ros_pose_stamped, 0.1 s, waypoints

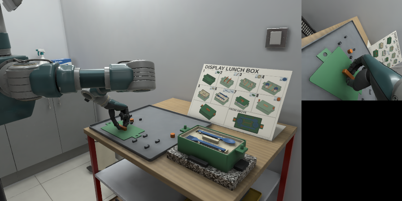R 435 -151 25, -4 -34 -94, 99 -12 0, 17, tips 15 28 124, 23 62 125, 6 59 125, -10 40 66, -22 39 60. Base. Camera -191 -855 434, 73 61 -30, 63 -78 -4
pose: {position: {x: 0.4349, y: -0.1512, z: 0.0254}, orientation: {x: 0.736, y: 0.654, z: -0.131, w: 0.117}}
gripper: {position: 0.0171}
thumb: {thumb_x: 0.0152, thumb_y: 0.0283, thumb_z: 0.1240}
index: {index_x: 0.0231, index_y: 0.0619, index_z: 0.1249}
middle: {middle_x: 0.0061, middle_y: 0.0590, middle_z: 0.1251}
ring: {ring_x: -0.0101, ring_y: 0.0404, ring_z: 0.0662}
little: {little_x: -0.0216, little_y: 0.0390, little_z: 0.0598}
base: {forward: 0.0000, left: 0.0000, turn_left: 0.000}

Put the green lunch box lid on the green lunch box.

pose: {position: {x: 0.4345, y: -0.1516, z: 0.0234}, orientation: {x: 0.736, y: 0.655, z: -0.128, w: 0.111}}
gripper: {position: 0.0116}
thumb: {thumb_x: 0.0153, thumb_y: 0.0279, thumb_z: 0.1240}
index: {index_x: 0.0237, index_y: 0.0569, index_z: 0.1248}
middle: {middle_x: 0.0061, middle_y: 0.0510, middle_z: 0.1253}
ring: {ring_x: -0.0101, ring_y: 0.0404, ring_z: 0.0664}
little: {little_x: -0.0213, little_y: 0.0391, little_z: 0.0600}
base: {forward: -0.0006, left: -0.0007, turn_left: 0.000}
